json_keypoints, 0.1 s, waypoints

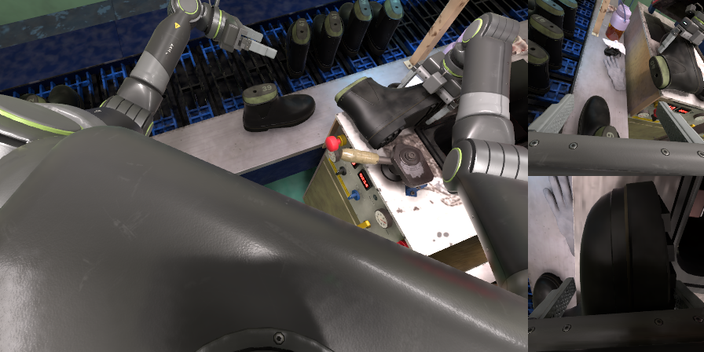R 673 -172 239, -4 11 -99, -54 -84 -7, 110. L 629 261 305, 43 -75 -50, -69 -63 35, 110. Camera 110 25 803, 33 15 -93, 41 -91 0
{"right": {"points": [678.3, -185.5, 358.3, 708.7, -118.1, 243.6, 638.0, -226.8, 234.6]}, "left": {"points": [577.6, 350.4, 365.8, 584.6, 219.3, 328.3, 674.1, 301.7, 282.4]}}

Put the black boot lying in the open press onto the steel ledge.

{"right": {"points": [677.6, -183.6, 358.3, 697.0, -133.0, 242.1, 648.0, -208.3, 236.1]}, "left": {"points": [577.2, 350.5, 366.8, 584.2, 219.5, 329.3, 673.7, 301.9, 283.5]}}
